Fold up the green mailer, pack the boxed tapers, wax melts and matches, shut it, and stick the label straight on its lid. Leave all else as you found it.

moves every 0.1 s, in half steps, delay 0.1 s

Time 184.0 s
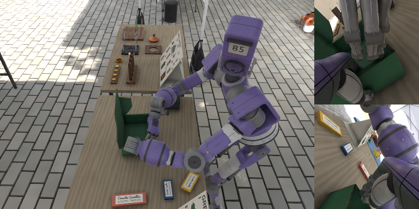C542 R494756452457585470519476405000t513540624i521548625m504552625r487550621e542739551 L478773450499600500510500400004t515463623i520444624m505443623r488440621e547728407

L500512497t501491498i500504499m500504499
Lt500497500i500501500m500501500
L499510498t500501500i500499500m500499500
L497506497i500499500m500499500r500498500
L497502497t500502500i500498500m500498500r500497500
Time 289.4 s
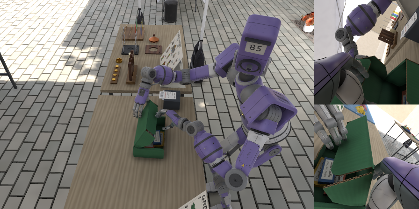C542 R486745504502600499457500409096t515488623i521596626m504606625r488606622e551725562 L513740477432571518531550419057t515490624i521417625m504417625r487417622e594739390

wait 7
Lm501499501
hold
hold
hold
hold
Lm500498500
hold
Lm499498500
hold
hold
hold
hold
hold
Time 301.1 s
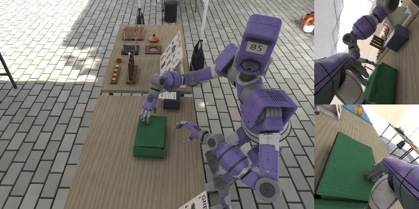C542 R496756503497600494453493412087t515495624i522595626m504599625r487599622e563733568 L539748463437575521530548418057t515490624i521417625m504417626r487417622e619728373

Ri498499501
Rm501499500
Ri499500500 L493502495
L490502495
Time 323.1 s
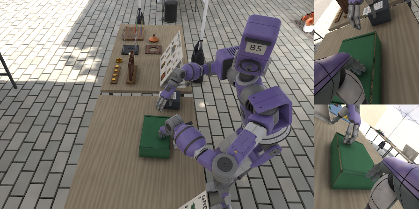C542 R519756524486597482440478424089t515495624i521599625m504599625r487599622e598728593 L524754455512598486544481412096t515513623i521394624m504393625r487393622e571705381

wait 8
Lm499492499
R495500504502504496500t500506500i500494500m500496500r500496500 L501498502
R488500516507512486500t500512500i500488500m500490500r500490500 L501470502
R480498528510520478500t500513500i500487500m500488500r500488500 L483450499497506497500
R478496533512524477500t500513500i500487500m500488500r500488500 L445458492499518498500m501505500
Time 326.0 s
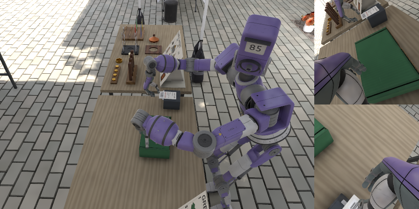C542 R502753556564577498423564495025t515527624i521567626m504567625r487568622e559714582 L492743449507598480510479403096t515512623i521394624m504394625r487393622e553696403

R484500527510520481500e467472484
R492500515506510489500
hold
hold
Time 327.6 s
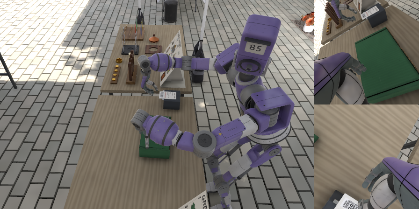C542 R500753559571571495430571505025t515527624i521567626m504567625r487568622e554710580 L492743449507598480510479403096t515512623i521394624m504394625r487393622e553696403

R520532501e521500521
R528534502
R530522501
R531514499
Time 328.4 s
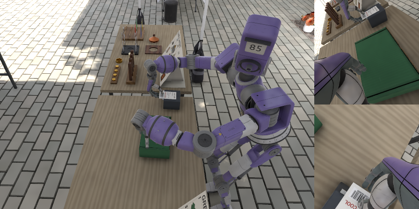C542 R510760559571571496429571505026t515527624i521567626m504567625r487568622e563712587 L492743449507598480510479403096t515512623i521394624m504394625r487393622e553696403

Rt500501500i500496499m500498500r500497500
Rt500504500i500494499m500495500r500495500
Ri500495500r500495500
Ri500496500m500495500r500495500
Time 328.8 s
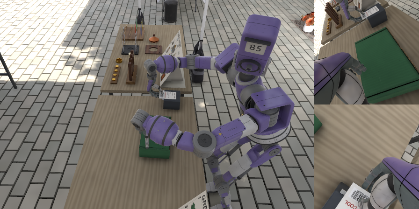C542 R510760559571571495430571505018t515530624i521562625m504563625r487563622e563712587 L492743449507598480510479403096t515512623i521394624m504394625r487393622e553696403

Rt500503500i500496500m500495500r500495500
Ri500495500m500495500r500495500
Rt500503500i500496500m500495500r500495500
Rt500503500i500495500m500495500r500495500
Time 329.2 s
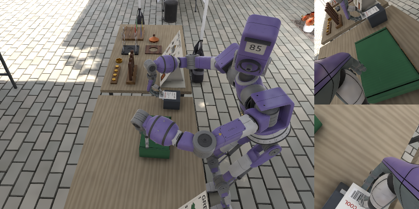C542 R510760559571571495430571505010t515533624i521557625m504557625r487557622e563712587 L492743449507598480510479403096t515512623i521394624m504394625r487393622e553696403

Rt500504500i500495500m500495500r500495500
Rt500504500i500495500m500495500r500495500
Rt500504500
Rt500502499m500500499r500495500
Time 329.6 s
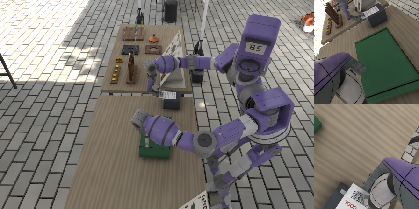C542 R510760559571571495430571505002t515535625i521553626m504552626r487551622e563712587 L492743449508598480510479403096t515512623i521394624m504394625r487393622e553696403

Rt501508497i499495497m500499498
Rt501513495i499492496m500497498
R500500500
Rt501513496
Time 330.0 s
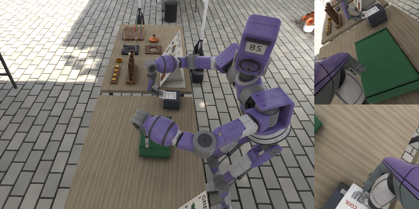C542 R510760559571570495430571505000t515537623i521551625m504551624r487548622e563712587 L492743449507598480510479403096t515512623i521394624m504394625r487393622e553696403

Rt501512496
Ri499494498
Rm501497499
hold
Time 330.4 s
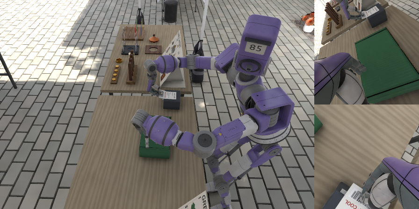C542 R510760559571570495430571505000t515537624i521551625m504551625r487548622e563712587 L492743449507598480510479403096t515512623i521394624m504394625r487393622e553696403

hold
R503484500
R508464501
R513450499i500494498m500496498r500499500e507476518
R516442500e506460522
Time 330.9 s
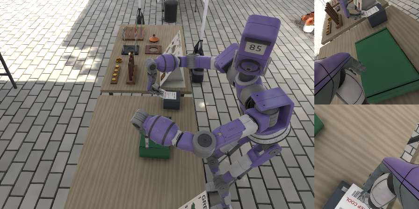C542 R512753559571571495429571505000t515539623i521550625m505551625r487547622e563709589 L492743449508598480510479403096t515512623i521394624m504394625r487393622e553696403

R517434498e504450523
R517428498e503448521
R518422500e503448519
R516424500e502450514
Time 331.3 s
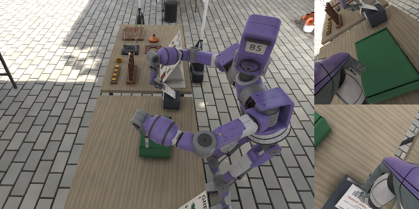C542 R515738559570571496429571505000t515539623i521550625m504550625r487547622e564698593 L492743449508598480510479403096t515512623i521394624m504394625r487393622e553696403

R510452499
R503484500
R500498500
hold
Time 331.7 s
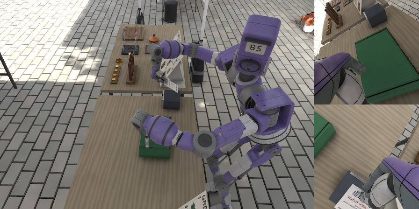C542 R517732559571571495429571505000t515539623i521550625m504550625r487547622e565694594 L492743449508598480510479403096t515512623i521394624m504394625r487393622e553696403

R500500500
hold
hold
hold
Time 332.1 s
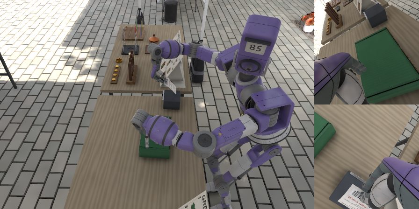C542 R517732559571571495430571505000t515539623i521550625m504550625r487547622e565694594 L492743449507598480510479403096t515512623i521394624m504394625r487393622e553696403

hold
hold
Rm500495498
hold
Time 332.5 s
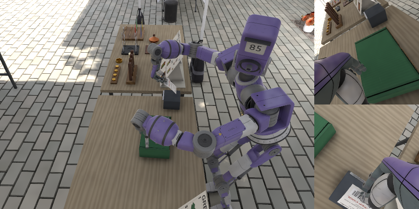C542 R517732559571571495430571505000t515539623i521550625m504550624r487547622e565694594 L492743449507598480510479403096t515512623i521394624m504394625r487393622e553696403

hold
hold
hold
hold
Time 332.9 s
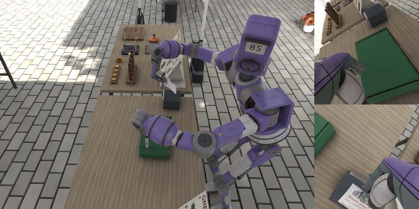C542 R517732559571571495430571505000t515539623i521550625m504550625r487547622e565694594 L492743449507598480510479403096t515512623i521394624m504394625r487393622e553696403

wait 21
Rt501510497m500495497
hold
hold
R497498479500484500500e486494491
R496496456500468500500e473488481
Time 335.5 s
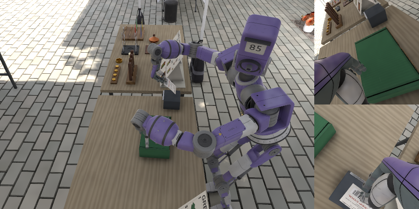C542 R517732558571571496430571504000t515539624i521550625m503549624r487547622e563694594 L492743449507598480510479403096t515512623i521394624m504394625r487393622e553696403

R495494446500462500500e466486476
R496496450500462500500e469488477
R496496450500462500500e466486474
R498494449500462500500e469486474
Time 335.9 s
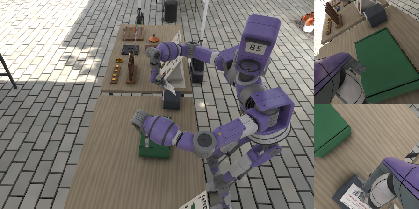C542 R515731547568571519432571482000t515539624i521550625m503549624r487547622e556691588 L492743449507598480510479403096t515512623i521394624m504394625r487393622e553696403

R499494450500464500500e472488474
R498494452498464501500e471480472
R497496454498464501500e474482473
R497496454500462500500t500511497m501496498e474488470
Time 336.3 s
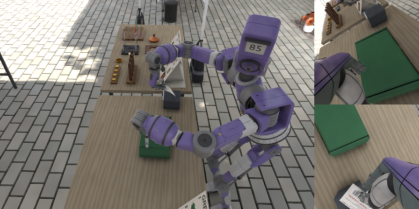C542 R515730538561571535438571465000t515539624i521550625m503549624r487547622e550687582 L492743449508598480510479403096t515512623i521394624m504394625r487393622e553696403

R497496454500462500500e472484468
R499498453500464500500e475484469
R500496455500464500500e477490467
R500496457499462498500e477492464
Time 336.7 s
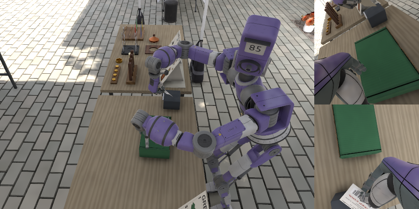C542 R514728527547571553452571448000t515539624i521550625m504549624r487547622e544684575 L492743449507598480510479403096t515512623i521394624m504394625r487393622e553695403

R500500457499464498500e478486466
R499496459498464501500e481480469
R501496459500462500500e481488466
R501496459500462500500e482496468
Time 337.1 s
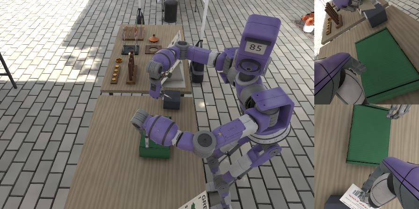C542 R513728519531571564469571436000t515539624i521551625m504549624r487547622e540681568 L492743449508598480510479403096t515512623i521394624m504394625r487393622e553696403

R500498460500464500500e484498466
R500500460500462500500e485498468
R500498460498464501500
R502500463500464500500
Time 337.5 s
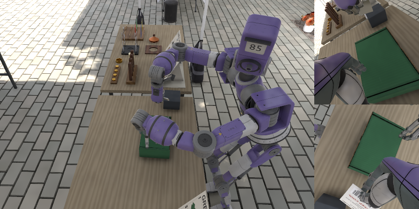C542 R512728510512571570488571430000t515539624i521551625m504549624r487547622e536681561 L492743449508598480510479403096t515512623i521394624m504394625r487393622e553696403

R501498465500462500500
R501500465500462500500
R501500465500462500500
R501500467500462500500
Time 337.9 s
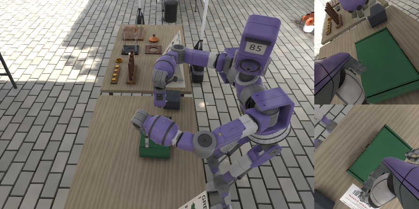C542 R511727504494571571506571430000t515539624i521551625m504549624r487547622e534681554 L492743449507598480510479403096t515512623i521394624m504394625r487393622e553696403

R502500469500464500500
R502500469500464500500
R501502470500464500500
R501502470500462500500
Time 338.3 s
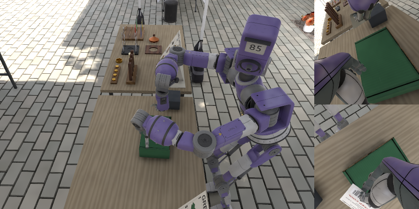C542 R511727497475570566525571434000t515539624i521551625m504549624r487547622e532681549 L492743449507598480510479403096t515512623i521394624m504394625r487393622e553696403

R500502473500462500500e497494484
R502502475499464498500e497492484
R500500476499464498500
R500502476500462500500
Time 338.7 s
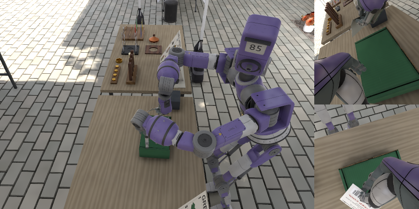C542 R510728490458571557543571443000t515539624i521551625m504549624r487547622e532680546 L492743449508598480510479403096t515512623i521394624m504394625r487393622e553696403

R500502476498462501500
R502504477500462500500
R500502479500462500500
R500502482500464500500
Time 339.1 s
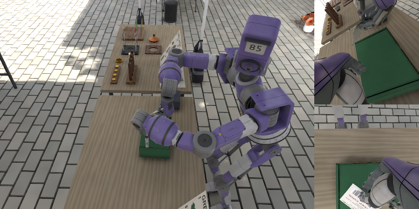C542 R510728484442571540558571460000t515539624i521551625m504549624r487547622e531681543 L492743449507598480510479403096t515512623i521394624m504394625r487393622e553696403

R500502482500462500500
R501504483500462500500
R501504486500464500500
R498504489500464500500
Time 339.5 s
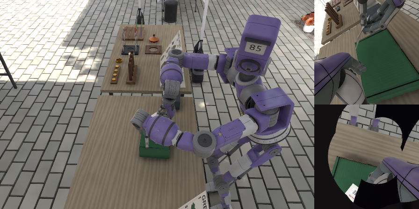C542 R509729480433571522567571478000t515539624i521551625m504549624r487547622e531681543 L492743449507598480510479403096t515512623i521394624m504394625r487393622e553696403

R498504491500462500500
R500504494500464500500e502496511
R502502496500478500500
hold
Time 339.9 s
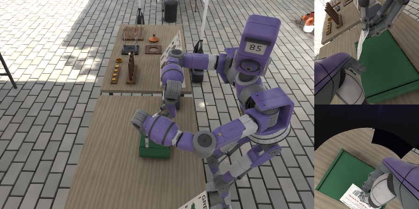C542 R509730478430571507570571494000t515539624i521551625m504549624r487547622e531681544 L492743449507598480510479403096t515512623i521394624m504394625r487393622e553696403

R500500500
hold
hold
Rt500511496
hold
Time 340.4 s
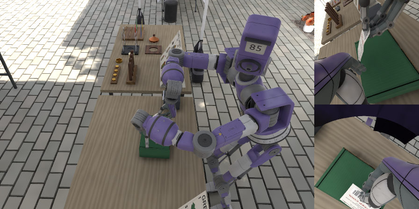C542 R509730478430571506571571494000t515539624i521551625m504549624r487547622e531681544 L492743449507598480510479403096t515512623i521394624m504394625r487393622e553696403

hold
hold
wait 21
R501524502 L508498512
R503546503 L514498522
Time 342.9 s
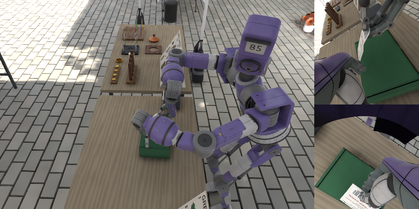C542 R509732478430571506571571494000t515539624i521551625m504549624r487547622e531682544 L493743450507598480510479403096t515512623i521394624m504394625r487393622e553696403

R505556503500502500500 L518500527
R508554501 L519502528
R516552500 L519510531
R521550497 L520518538
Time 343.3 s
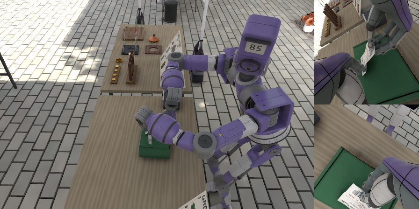C542 R511743478430571507570571494000t515539624i521551625m504550624r487547622e532689545 L497744456507598480510479403096t515512623i521395624m504394625r487393622e554697403

R523550499 L521524543
R521546500 L520522538
R513528499 L511514522
R504510499 L504506507
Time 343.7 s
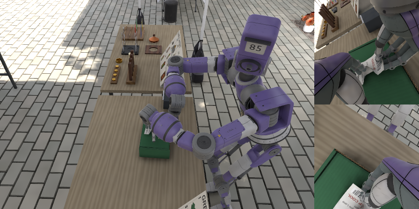C542 R515752478430571507570571494000t515539624i521551625m504550624r487547622e532694544 L500748464508598480510479403096t515512623i521395624m504394625r487393622e554700404

hold
hold
R500500500
hold
L500498500
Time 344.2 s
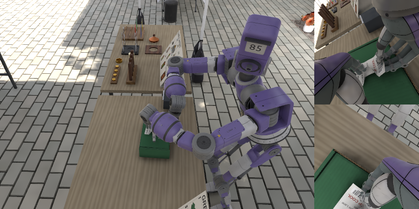C542 R515753478430571507570571494000t515539624i521551625m504550624r487547622e532694544 L501748464507598480510479403096t515512623i521395624m504394625r487393622e554700404

hold
hold
hold
hold
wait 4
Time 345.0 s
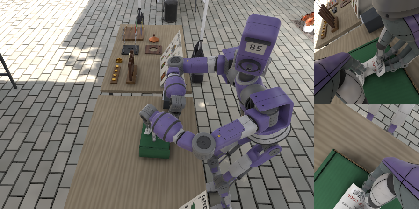C542 R515753478430571507570571494000t515539624i521551625m504550624r487547622e532694544 L501748464508598480510479403096t515512623i521395624m504394625r487393622e554700404

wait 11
Rt499511495i500495498m501494496
hold
hold
hold
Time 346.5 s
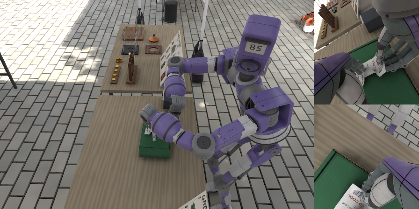C542 R515753478430571507570571494000t515539623i522551625m504549624r487547622e532694544 L501748464508598480510479403096t515512623i521395624m504394625r487393622e554700404

hold
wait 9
Rm500496498
hold
hold
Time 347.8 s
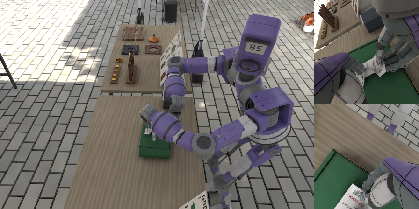C542 R515753478430571507570571494000t515539623i522550625m504549624r487547622e532694544 L501748464508598480510479403096t515512623i521395624m504394625r487393622e554700404

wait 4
Rt500512496
hold
hold
hold
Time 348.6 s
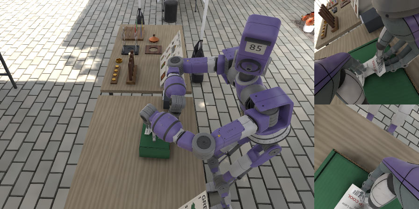C542 R515753478430571507570571494000t515539623i522551625m504549624r487547622e532694544 L501748464508598480510479403096t515512623i521395624m504394625r487393622e554700404

hold
hold
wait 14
L494496484
L490490467
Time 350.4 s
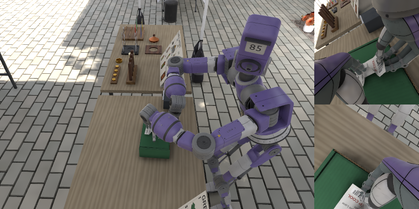C542 R515753478430571507570571494000t515539623i522551625m504549624r487547622e532694544 L500748462507598480510479403096t515512623i521395624m504394625r487393622e554700404

L490486461
L490484461
L491480460e504482483
L491480463
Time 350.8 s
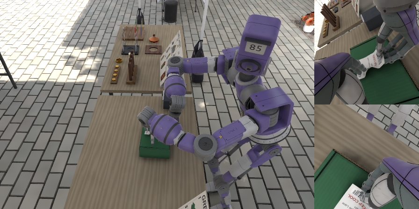C542 R515752478430571506570571494000t515539623i522551625m504549624r487547622e532694544 L498745455507598480510480403096t515512623i521395624m504394625r487393622e555698400

L495488476
hold
hold
Rt501511496i499494498
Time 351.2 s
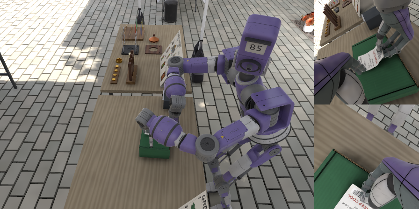C542 R515753478430571507571571494000t515539623i522551625m504549624r487547622e532694544 L497743451507598480510480403096t515512623i521395624m504394625r487393622e555696399

hold
hold
hold
hold
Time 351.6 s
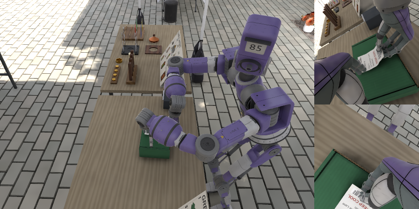C542 R515753478430571507570571494000t516539623i522551625m504549624r487547622e532694544 L497743451507598480510479403096t515512623i521395624m504394625r487393622e555696399

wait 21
L509510540
L515522575
L515538566
L513550539
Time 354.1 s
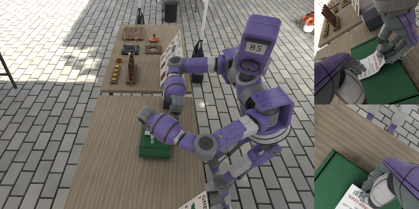C542 R515752478430571507570571494000t516539623i522551625m504549624r487547622e532694544 L499746461507598480510479403096t515513623i521394624m504394625r487393622e554700404

L509550513
Rt501508497i499495498m500497498 L505542503
Rt500503499i500499500m500498499 L503524500
Rt500499500i500502500m500499499r500501500 Lm499498501
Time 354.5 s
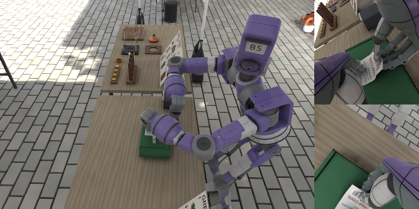C542 R516752477430571507570571494000t515538624i521550625m504550624r487547622e532694544 L501753464506598482511481402096t515513623i521395624m504396624r487393622e555703404

Rt500499500i500503500m500500499r500502500 Lm499497501
Rt500499499i500504500m500501499r500503500 Lm499496501
Rt500498500i500504501m500502500r500503500
Rt500494500i501509500m500507500r500507500 Lm499495501
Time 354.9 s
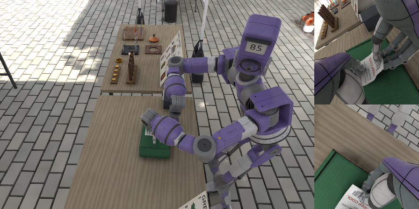C542 R516753478430571507570571494001t515537623i521552625m504553624r487550622e532694544 L501754464506598483511483402096t515512623i521395624m504396624r487393622e555704404

Rt500491501i500513500m500510500r500512500 Lm499494502
Rt500494501i500515500m501512500r500509499
Ri499511500m501511500r500508500 Lm499493501
Ri500502500r500506500 Lm498492500
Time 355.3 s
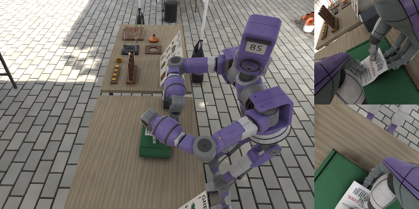C542 R515753478429571507570571494023t515529624i521568625m504566625r487561621e532694544 L501753464506598484510483402096t515512623i521395624m505397626r487393622e555704404

Ri500497500m500505500 Lm498491500
hold
Rm500497500 Lm498490499
Rm500495500
